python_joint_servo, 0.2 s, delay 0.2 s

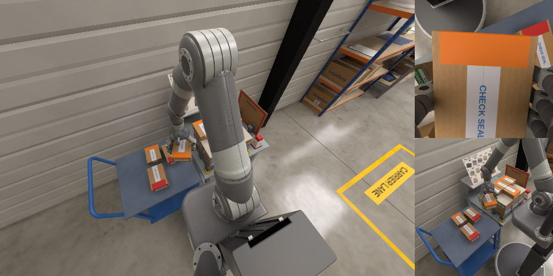R joints 1 28 10 122 -9 46 -72, 460 89 345, -16 9 -98, 41 91 2, 108, tips 0 -69 176, 30 63 178, 0 63 178, -30 63 178. Torso joints 921. Base. Camera 5 126 1079, 51 -24 -82, -42 -91 0
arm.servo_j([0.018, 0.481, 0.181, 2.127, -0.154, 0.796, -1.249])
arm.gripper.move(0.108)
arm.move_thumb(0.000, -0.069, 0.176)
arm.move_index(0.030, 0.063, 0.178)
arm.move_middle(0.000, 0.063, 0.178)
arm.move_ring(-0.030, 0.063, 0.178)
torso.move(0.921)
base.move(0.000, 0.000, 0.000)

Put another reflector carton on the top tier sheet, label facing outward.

arm.servo_j([0.250, 0.472, 0.173, 2.146, -0.313, 0.836, -1.706])
arm.gripper.move(0.094)
arm.move_thumb(0.000, -0.047, 0.177)
arm.move_index(0.030, 0.049, 0.178)
arm.move_middle(0.000, 0.048, 0.178)
arm.move_ring(-0.030, 0.048, 0.178)
